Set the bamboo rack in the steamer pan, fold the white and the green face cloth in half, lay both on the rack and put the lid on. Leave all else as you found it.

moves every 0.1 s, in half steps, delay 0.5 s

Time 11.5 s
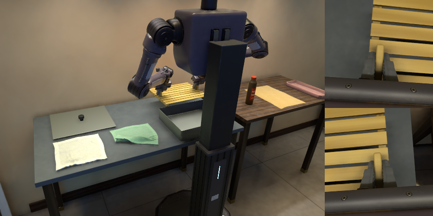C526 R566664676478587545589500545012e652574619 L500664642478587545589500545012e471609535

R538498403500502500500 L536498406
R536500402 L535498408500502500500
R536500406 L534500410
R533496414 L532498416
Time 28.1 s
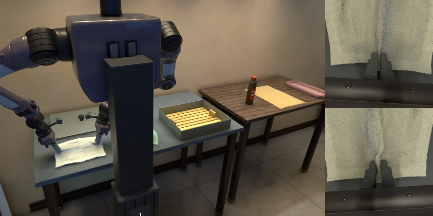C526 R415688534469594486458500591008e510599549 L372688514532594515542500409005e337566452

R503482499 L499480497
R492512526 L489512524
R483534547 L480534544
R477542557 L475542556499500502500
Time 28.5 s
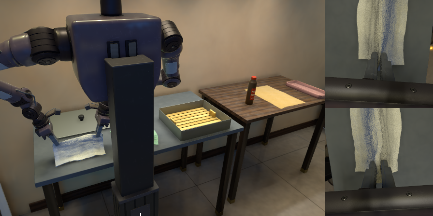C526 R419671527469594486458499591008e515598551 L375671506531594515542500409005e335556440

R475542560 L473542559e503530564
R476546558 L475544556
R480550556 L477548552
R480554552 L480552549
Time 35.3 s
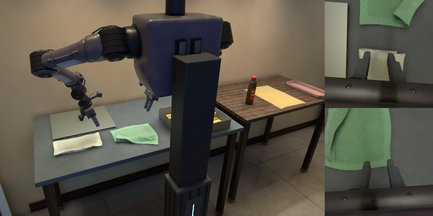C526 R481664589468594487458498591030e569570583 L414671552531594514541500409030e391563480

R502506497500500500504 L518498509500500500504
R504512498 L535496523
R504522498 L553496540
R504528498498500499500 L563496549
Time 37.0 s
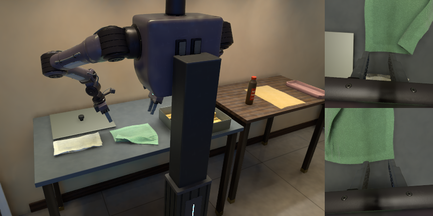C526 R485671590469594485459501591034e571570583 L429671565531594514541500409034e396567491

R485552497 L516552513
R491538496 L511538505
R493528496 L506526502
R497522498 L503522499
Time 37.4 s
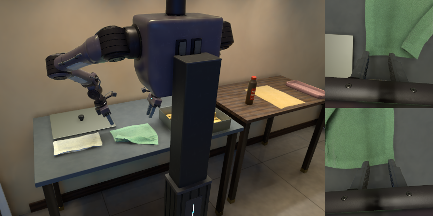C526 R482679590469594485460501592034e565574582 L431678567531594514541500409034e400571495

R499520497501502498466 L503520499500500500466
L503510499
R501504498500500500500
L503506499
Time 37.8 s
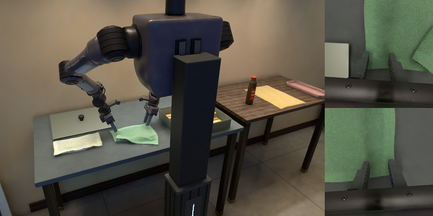C526 R478692589469594486460500592034e556581577 L434692571531594514540500408034e409579502

R501506498
hold
hold
hold
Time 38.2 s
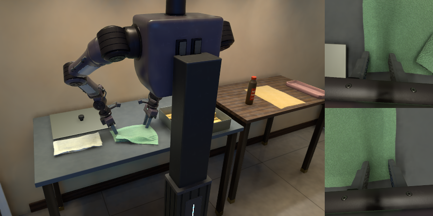C526 R478695589469594487461500592033e554582576 L435695571532594514540500408028e411581504

hold
hold
L504494498
L507484500
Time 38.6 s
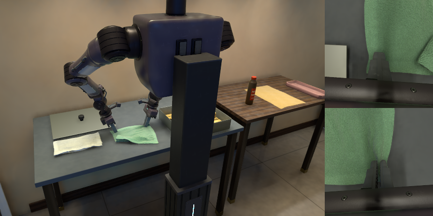C526 R477695589469594486461500592004e553582576 L435695571532594514540500408000e411581504

L511476502e492484504
L508474503500500500540
L506482502500500500540
L503492499500500500540
L501498498500500500540
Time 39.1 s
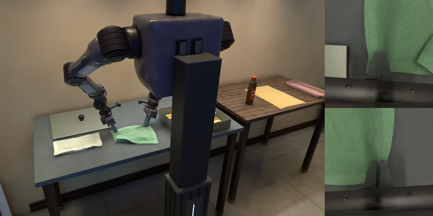C526 R477695589469594486461501592004e554583576 L435693571532594513540500408000e410580503

L501500498500500500540
L501502498500500500540
L501502498500500500527
L501506498
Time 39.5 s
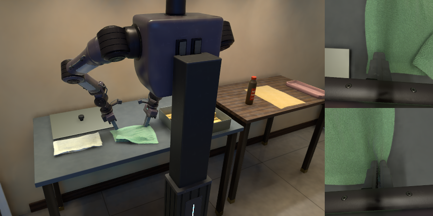C526 R477695589469594486461500592004e554582576 L436690572532594513540500408000e408578503

L503510499
L503514499
L501516498
L499516497
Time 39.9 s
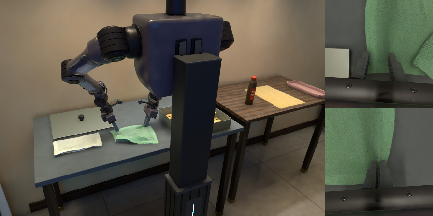C526 R477695589469594486461500592004e554582576 L436690572532594513540500408046e409578504

L501514498500500500460
L501506498502500501490
L502504497502500501490
L501504498500500500490
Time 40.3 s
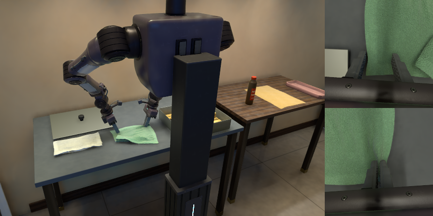C526 R477695589469594486461500592004e554582576 L436694572532594513540500408046e411580505

L501506498500500500490
L498506506502500501490
L501504498501500503490
L499504504503500502490
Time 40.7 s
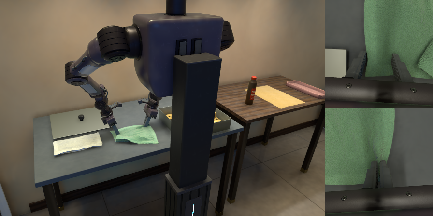C526 R477695589469594486461500592004e554582576 L436695572532594514540500408044e411580505

L498506506503500502490
L498504506503500502490
L500504500502500501490
L500506500502500501490
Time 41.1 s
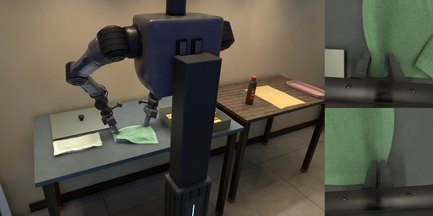C526 R477695589469594486461500592004e553582576 L437695571532594512539498408023e412580505

L496506507503498502494
L499504502502498501491
L499504502502500501491
L499504502502500501492
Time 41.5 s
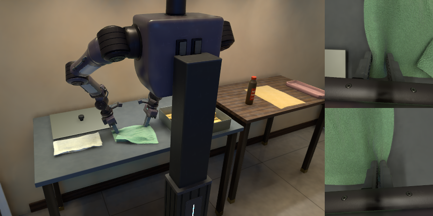C526 R477695589469594486461500592004e553582576 L437695571532594512539499408019e412580505

L497506505
L499506502502500501495
L499506502502500501495
hold
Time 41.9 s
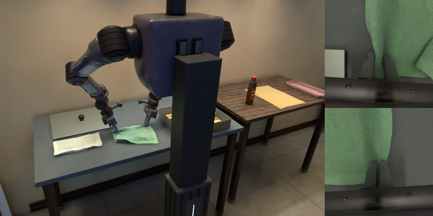C526 R477695589469594486461500592004e553582576 L437695571532594512539499408010e412580505

hold
hold
hold
L498506503502500501490
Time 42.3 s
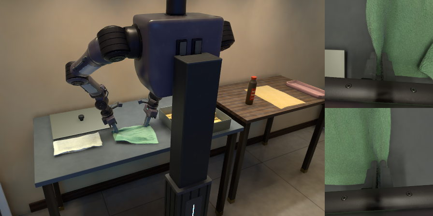C526 R477695589469594486461500592004e553582576 L437695571532594512539499408005e412580505

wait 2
R504490493 L498488496
R509470487e522482514 L496468488
R513448477e539472521 L501448474
R520434463e549470520 L506434458
R527428448 L514426442
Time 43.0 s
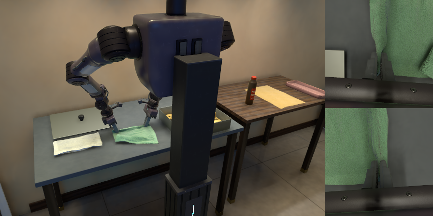C526 R477695589469594486461500592004e553582576 L437695571532594512539499408005e412580506

R533428440 L521426432
R537430433 L524428427
R537430431 L524428427
R538428432 L524428427e468460443
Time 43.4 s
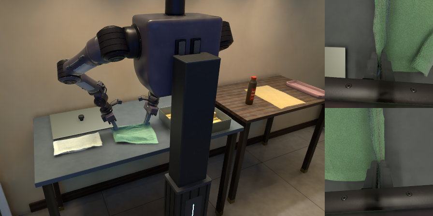C526 R479685584469594486461500592004e562578580 L437685567532594513539500408004e403575497

R539428430 L525426426e473458443
R539430430 L527426424e478462442
R539428430 L525428423e483464443
R539428430 L525428423
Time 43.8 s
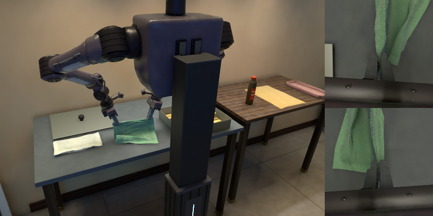C526 R485669570468594487461500592004e575572581 L443669552532594514539500408004e393568483

R539430430e514476504 L525428423
R538432432e507476507 L524428427
R538436436e500480507 L522434431
R532450452e496484507 L516448443
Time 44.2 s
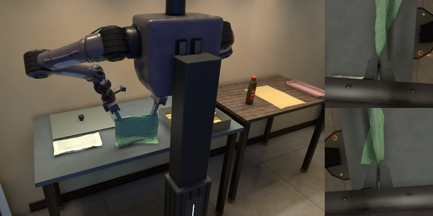C526 R491655556468594486461500592004e582569581 L449655538532594514539500408004e389561473

R524466468 L509464461
R517484485 L502482479
hold
hold
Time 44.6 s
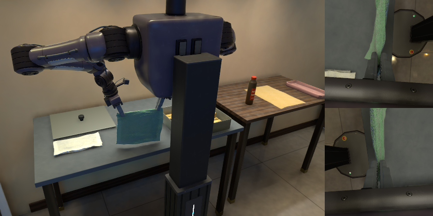C526 R498638539468594486461500592004e587563582 L456638521532594514539500408004e387552458

hold
L494500494501498503500
hold
hold
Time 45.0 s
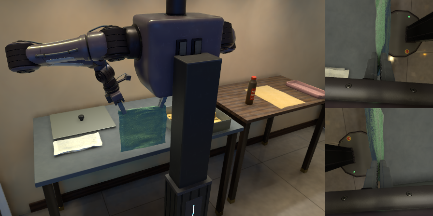C526 R501633534468594486461500592004e586562582 L458633516532594513539500408004e387550454

hold
hold
hold
hold
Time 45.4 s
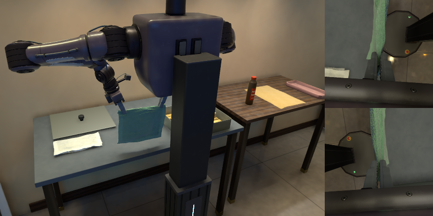C526 R501633535468594486461500592004e586562582 L458633516532594514539500408004e387550453

hold
hold
hold
hold
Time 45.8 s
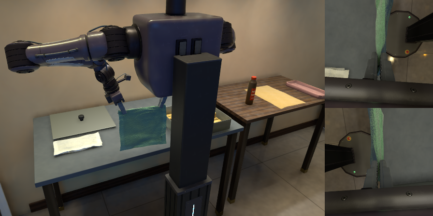C526 R501633535468594486461500592004e586562582 L458633516532594514539500408004e387550453

R506518506 L495516504
R503536514 L498534513
R496548528 L494546527
R490552541 L487550542
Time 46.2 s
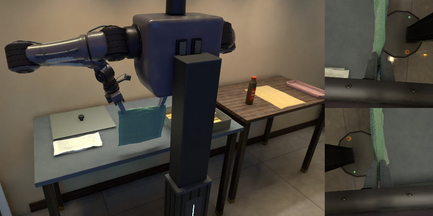C526 R501633535468594486461500592004e586562582 L458633516532594514539500408004e387550453

R484552549 L481550550
R481550557 L476550554
R479556560 L474556557
R476562561 L473562559
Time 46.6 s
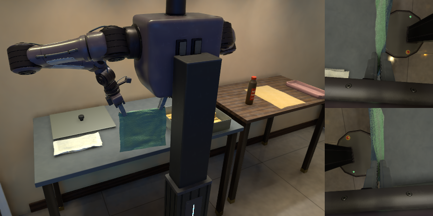C526 R499639538469594486461500592004e587564581 L458639520532594514540500408004e387553458

R478568562e473514504 L472566561
R477570564 L472568561e516528559
R476570565 L472570563
R477570564 L471568565
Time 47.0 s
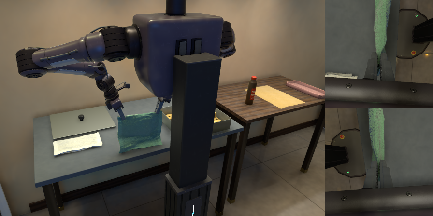C526 R495651550469594486461501592004e585567581 L453651532532594513540500408004e388559467

R476564565 L471564562
R477558567 L470556564
R475552570 L470550567
R473548569 L470546567
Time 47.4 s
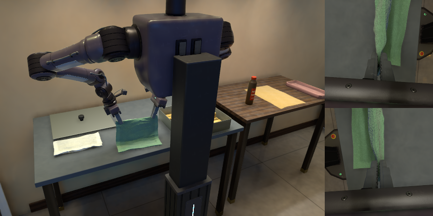C526 R489664562469594486461501592004e581570581 L448664544532594513540500408004e391564476

R477544564 L471544562
R481542554 L475542553
R493542529 L487540527
R504540501 L498538499
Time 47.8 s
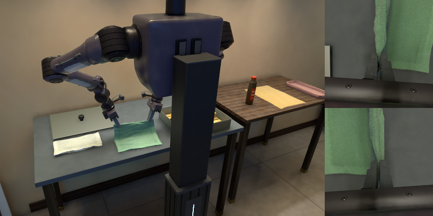C526 R482680578469594486461501592004e568576580 L441679560532594513539500408004e399573491

R508532491 L501532488
R506524494501500498510 L500524493499500502510
R502514504501500498507 L497512501499500502506
R501506510500500500520 L496504507500500500519
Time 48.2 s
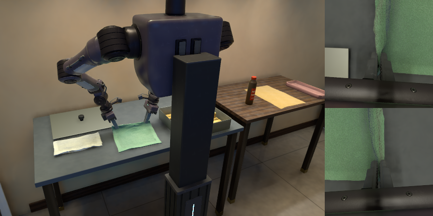C526 R478688589469594486461501592004e559579579 L436688571532594514540500408004e406577501

R500504514 L494502508
R499504516501500498530 L493502510499500502519
R497504515 L493502514
R498502511 L494502508
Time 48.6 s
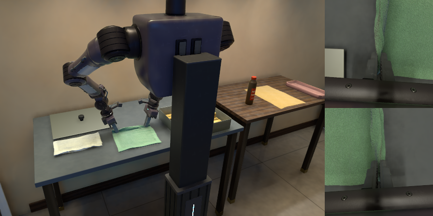C526 R478695588469594486461501592004e555583576 L437694571532594514540500408012e411581504

R500498507 L500498500
R501494506 L500492500502500501500
R501484503e500488507 L500482500
R501472498502500501526e508482513 L501470498500500500526
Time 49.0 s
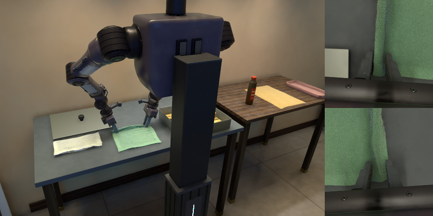C526 R477695591469594486461501592033e552582576 L435695574531594513540500408034e413581506

R506456492 L502456489
R516446484 L503446478e462470477
R528444466 L503442456e452466461
R542446448 L504444433
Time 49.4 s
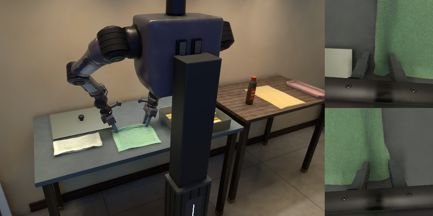C526 R477694592469594486461501592034e552582576 L435694574531594513540500408034e413580506

R549446441 L503446423
R549448441 L504450421
R538460453 L505460438
R525474469 L503474459
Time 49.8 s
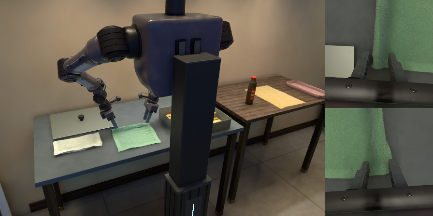C526 R479684590469594487461500592042e559577580 L435684571531594513540500408035e406576502

R513488484 L501488481
L501496496
R502500501
hold
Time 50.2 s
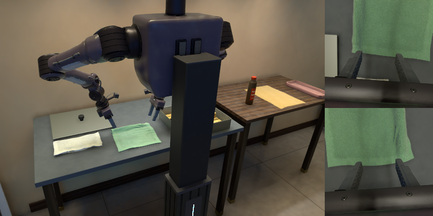C526 R490672577469594487461499592060e578572581 L435672554531594514540500408060e393567484

R502502497 L504502498
R496516495 L510516499
R490536493 L514536504
R481558492e457526496 L518558509
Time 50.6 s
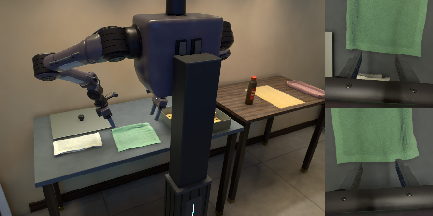C526 R491671575469594487461500592060e580571581 L435670552531594513540500408060e392566481

R477572494 L524572514
R479566496 L523568513
R486552493500502500500 L517552507502500501500
R492538494 L512536503
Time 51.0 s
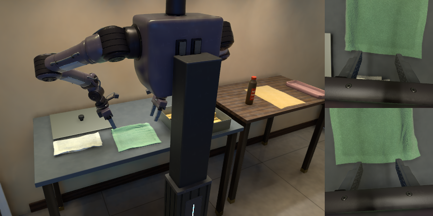C526 R490675574469594487461500592060e577573580 L437674552531594513539499408060e394569483

R496528495 L509528501
R498522496 L504524501
R499520497500500500460 L503520499500500500460
R500512500500500500460 L502510501500500500460
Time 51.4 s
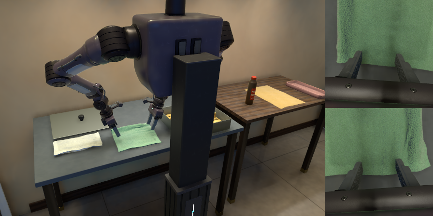C526 R485689574469594486461501592060e568580578 L441689555532594513539499408060e400577489

R500504500500500500490 L501502498500500500490
R500506500500500500490 L501504498500500500490
R500506500500500500490 L500506500500500500490
R501506498500500500490 L501504498500500500490
